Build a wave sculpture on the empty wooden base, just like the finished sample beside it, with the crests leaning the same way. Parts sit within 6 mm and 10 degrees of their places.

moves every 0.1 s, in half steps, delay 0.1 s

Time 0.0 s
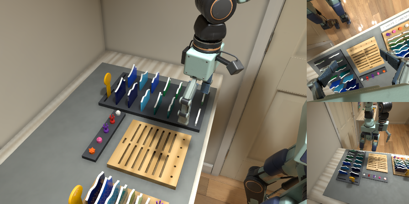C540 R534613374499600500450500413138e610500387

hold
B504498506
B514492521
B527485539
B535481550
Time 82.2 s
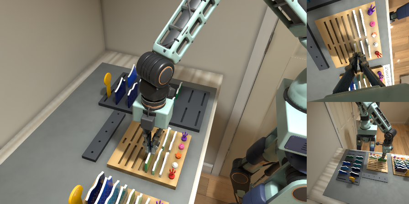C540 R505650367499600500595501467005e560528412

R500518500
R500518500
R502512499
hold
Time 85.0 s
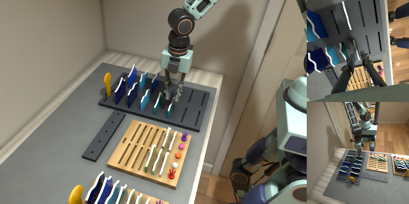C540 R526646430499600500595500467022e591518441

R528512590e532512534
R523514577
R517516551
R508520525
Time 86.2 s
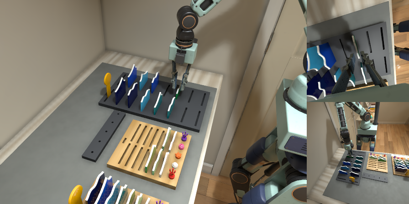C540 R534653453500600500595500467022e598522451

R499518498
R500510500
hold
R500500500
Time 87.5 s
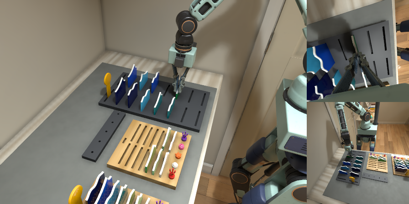C540 R534657453500600500594500467005e596525452

R500472500
R500450500
R500436500
R498436494
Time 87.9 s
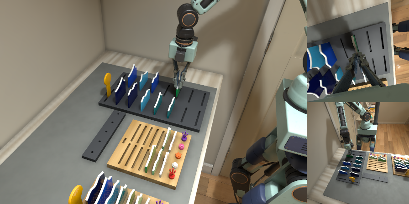C540 R534649453500600500594501467005e598521450

R496446487
R491458472
R486468456
R479478437e491488478
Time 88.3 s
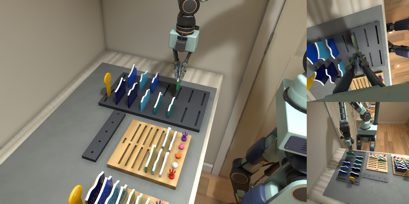C540 R532638448500600500594500467005e602515444

R476486422e480490477
R472496410e470492472
R471502406e463498472
R470506403
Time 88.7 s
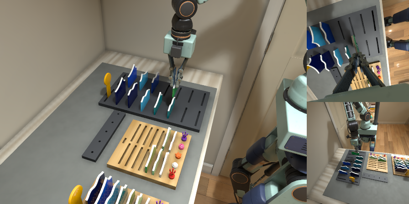C540 R527635431500600501594500467005e598513439

R470508403
R469508401
R469508401
R470510404
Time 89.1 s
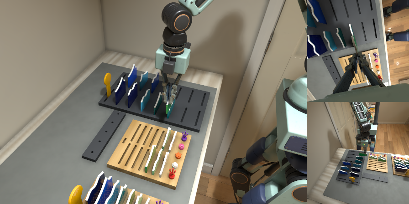C540 R520637409500600501594500467005e588514432

R472516408
R475524418
R480530433e455524479
R487540454e460526486
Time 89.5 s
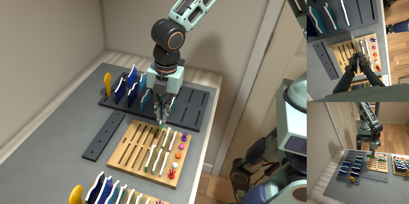C540 R513641390500600500595500467005e576518424

R491544472e467524490
R495536485e477518495
R499524496e489510497
Re496504499
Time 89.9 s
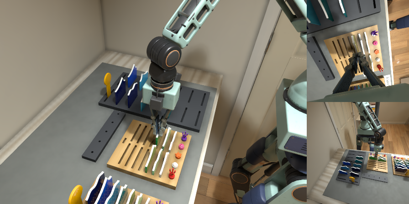C540 R512649384500600500594500467005e568523421

R500502500
hold
hold
R500510500
R500520500
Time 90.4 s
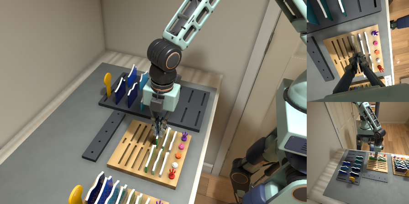C540 R512650384500600500594500467005e568524421

R500522500
R502520499
R500512500501500502500
hold
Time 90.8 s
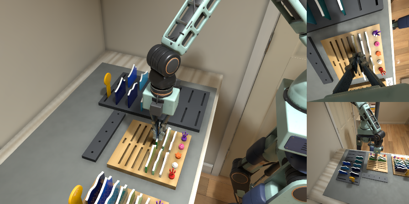C540 R512655384499600500594500467005e566526421

R500500500
hold
R500500500500500500510
R500500500500500500506
hold
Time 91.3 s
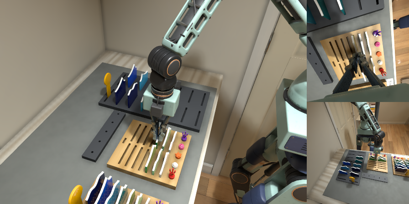C540 R512655385499600500594501467005e565526421

hold
R500498500
R500488500
R501476504
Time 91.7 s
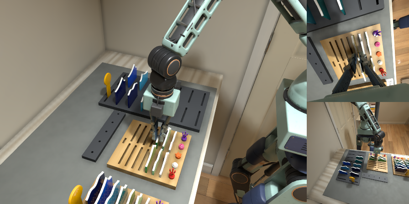C540 R512655385499600500594501467012e566526421

R505464515
R508460531
R513466551
R521478569499500498510
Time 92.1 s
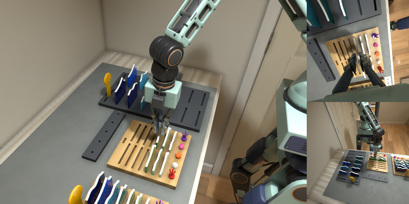C540 R513648388499600500594501467012e571521422

R526490584e542490545
R527498594e544494549
R527504594
R525506589
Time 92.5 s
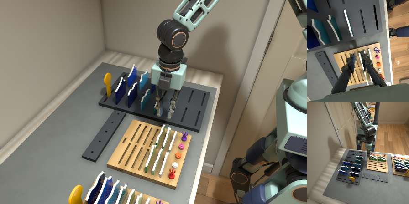C540 R518645406499600500594501467022e580518431

R523510575
R516512554
R508516529
R504518511
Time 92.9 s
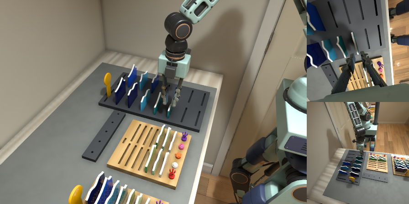C540 R523647422499600500595501467022e586518438

R501512502
hold
hold
hold
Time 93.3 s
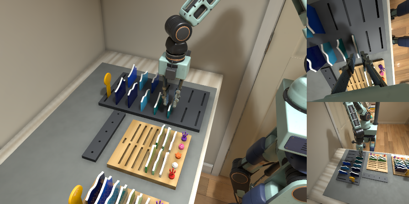C540 R523650423500600500594500467022e586520439

hold
hold
hold
hold
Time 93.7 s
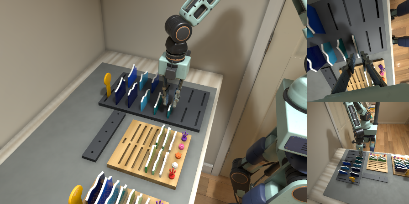C540 R523650423500600500594500467022e586519439

R500512500
R500522500
R500522500
R500518500
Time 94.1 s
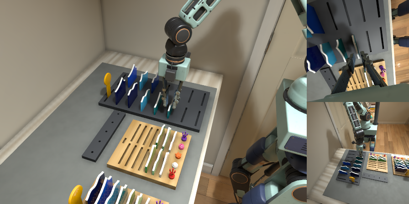C540 R523652423499600500594501467022e584521439

R500510500
hold
hold
R501500502501500502478
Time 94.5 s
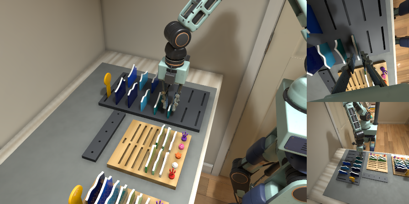C540 R523654423500600500594500467022e583522439

hold
R500500500500500500500
hold
hold
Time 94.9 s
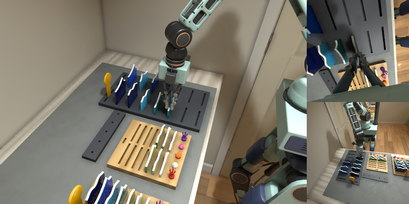C540 R523654423499600500594501467006e583522439

hold
hold
hold
R500486500
R500468500
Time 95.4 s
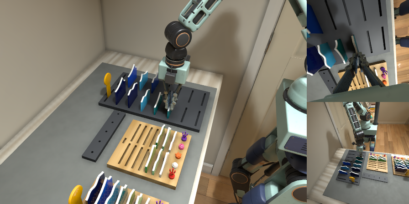C540 R523654423499600500595501467005e583522439

R499448498
R497436491
R490440476
R482456459e501488485
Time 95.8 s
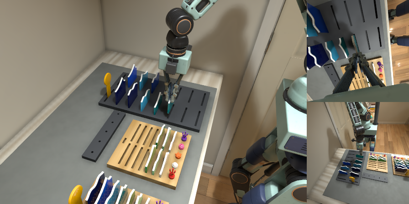C540 R523642422499600500594501467005e588516437

R474470441
R468480424
R463490409
R460498399
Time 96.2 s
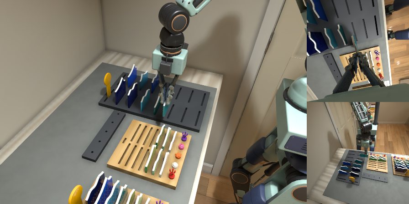C540 R517636408499600500594501467005e586515432

R457502396
R458504398
R458504398e444528459
R460506399
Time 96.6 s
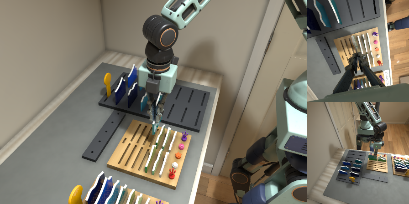C540 R507636385499600500595501467005e574519422

R463514409
R470524422
R477536442
R484542463
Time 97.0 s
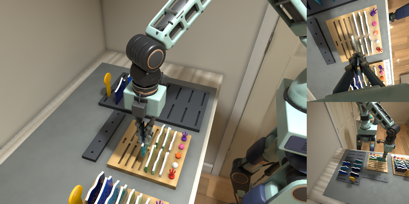C540 R500640366499600500595501467005e562526412

R492538482
R498528494
hold
hold
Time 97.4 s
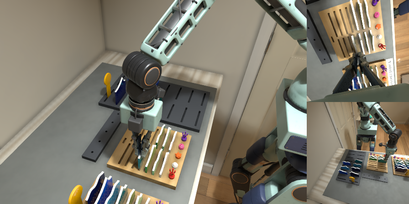C540 R498648363499600500594501467005e557531409

R500500500
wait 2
R501502502
R499506503
R498510501
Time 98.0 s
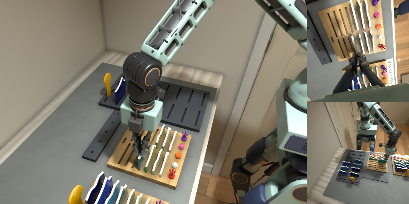C540 R498648363499600500594501467005e557531409

R500514500
R500518500
R500518500
R500512500
